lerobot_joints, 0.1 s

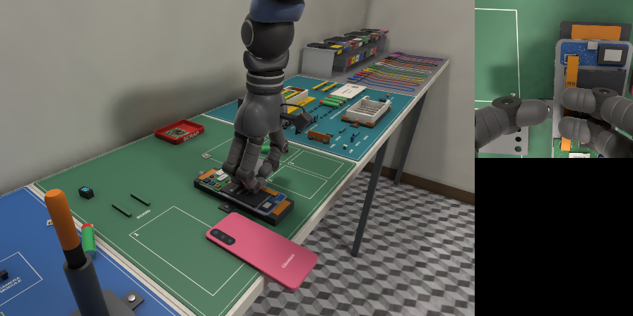R joints 129 20 -120 114 -61 26 66, 672 -19 27, 2 0 -100, -43 90 -1, 10, tips 0 -17 159, 15 16 160, -15 15 160. Torso joints 462. Base. Camera 246 230 349, 79 -38 -49, -43 -90 1
{"j1.pos": 129.3, "j2.pos": 19.7, "j3.pos": -120.2, "j4.pos": 114.0, "j5.pos": -61.1, "j6.pos": 26.0, "j7.pos": 66.3, "grip.pos": 6, "thumb_x.pos": 0.0, "thumb_y.pos": -16.7, "thumb_z.pos": 158.9, "index_x.pos": 15.2, "index_y.pos": 15.7, "index_z.pos": 159.8, "middle_x.pos": -15.2, "middle_y.pos": 15.2, "middle_z.pos": 159.9, "t1.pos": 461.5, "forward.pos": 0.0, "left.pos": 0.0, "turn_left.pos": 0.0}

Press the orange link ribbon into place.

{"j1.pos": 129.3, "j2.pos": 19.9, "j3.pos": -120.2, "j4.pos": 114.3, "j5.pos": -60.8, "j6.pos": 25.4, "j7.pos": 65.4, "grip.pos": 7, "thumb_x.pos": 0.0, "thumb_y.pos": -17.0, "thumb_z.pos": 158.7, "index_x.pos": 15.2, "index_y.pos": 14.9, "index_z.pos": 159.9, "middle_x.pos": -15.2, "middle_y.pos": 15.3, "middle_z.pos": 160.6, "t1.pos": 461.4, "forward.pos": 0.0, "left.pos": 0.0, "turn_left.pos": 0.0}
